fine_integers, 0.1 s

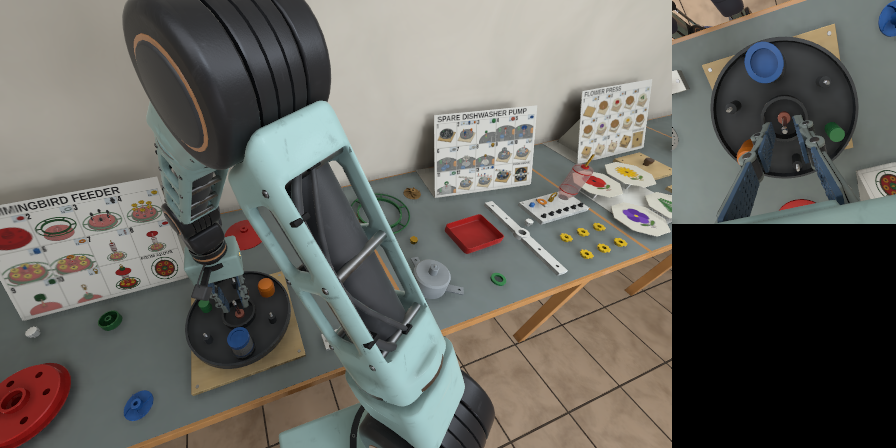R 402 228 122, 0 0 -100, -2 100 0, 31. Base. Camera -3 110 728, 67 -22 -71, -31 -95 0
40225,22785,12173,237,-31374,-28,3067,0,0,0

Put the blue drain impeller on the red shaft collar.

39808,23763,15673,235,-31344,2,3068,6,13,0
